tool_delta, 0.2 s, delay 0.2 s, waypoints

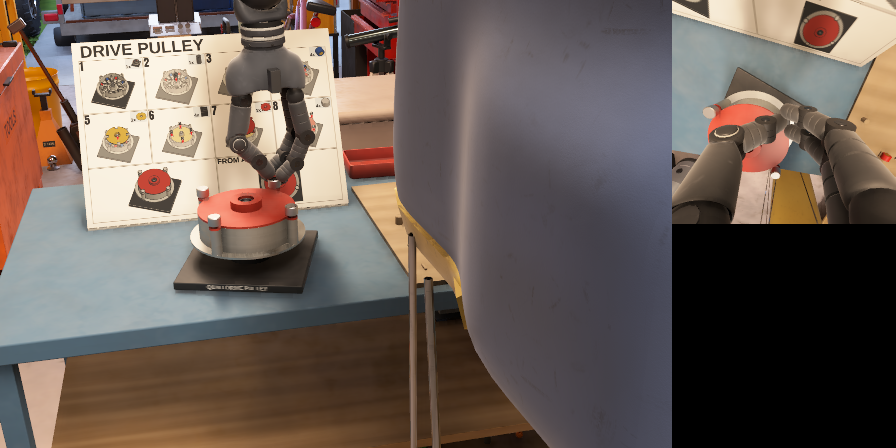R -102 413 1102, 1 100 0, 93 -1 37, 0, tips 0 -7 175, 15 4 176, -15 11 178. Camera 534, -1 42 91, 100 2 0

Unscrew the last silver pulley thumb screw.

R497498501500500447500t500509496i500496498m500491496
